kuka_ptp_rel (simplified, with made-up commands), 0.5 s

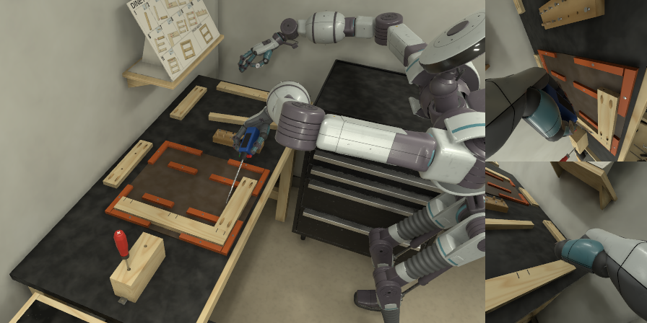R joints 95 83 -79 73 134 -40 -58, 731 -707 107, 24 11 -96, 88 38 27, 9, tips 56 101 105, 30 130 153, 6 130 154. L joints 126 4 -113 98 54 -103 34, 703 -53 148, 22 89 -40, -82 39 43, 35, tips 22 -31 153, 29 -87 155, 6 -87 154. Torso joints 443. Base. Camera 613 1142 1154, 7 -74 -66, -99 -11 3

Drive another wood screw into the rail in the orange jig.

R: PTP_REL {A1 -0.24, A2 -0.04, A3 -0.09, A4 -0.07, A5 0.23, A6 0.12, A7 -0.24}
R: GRIP(6.5)
R: SET_thumb({thumb_x 5.1, thumb_y 1.0, thumb_z -3.7})
L: PTP_REL {A1 -2.67, A2 0.03, A3 -6.62, A4 0.72, A5 -3.96, A6 0.73, A7 -0.25}
L: GRIP(20.0)
SET_torso({t1 1.7})
